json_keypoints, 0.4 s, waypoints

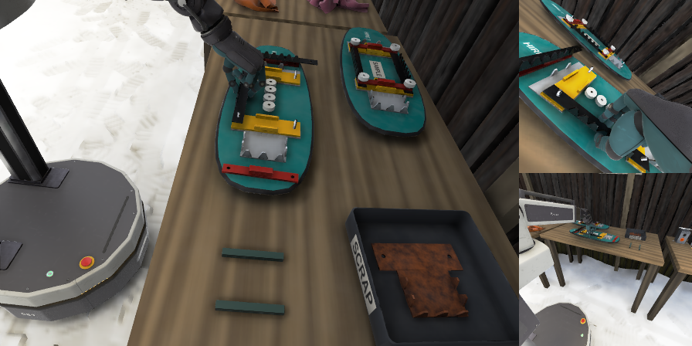R 667 -11 908, 0 1 -100, 100 0 0, 17, tips 15 31 122, 24 64 123, 6 64 123, -8 28 65, -17 31 57. Base. Camera 703 -666 1338, 3 68 -73, 99 7 10
{"arm": {"points": [666.6, -12.1, 1028.3, 648.1, -11.3, 908.2, 685.5, -11.2, 908.3], "thumb": [15.3, 31.3, 121.7], "index": [23.9, 63.8, 123.0], "middle": [6.0, 63.6, 122.9], "ring": [-8.1, 28.4, 65.0], "little": [-16.9, 30.8, 56.9]}, "base": [0.0, 0.0, 0.000]}

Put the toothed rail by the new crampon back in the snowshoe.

{"arm": {"points": [667.2, -10.7, 1022.4, 655.9, -10.9, 902.4, 678.6, -10.9, 902.4], "thumb": [17.0, 49.4, 114.6], "index": [22.4, 53.8, 120.4], "middle": [5.7, 53.3, 118.4], "ring": [-8.3, 28.4, 63.3], "little": [-16.4, 30.8, 57.8]}}
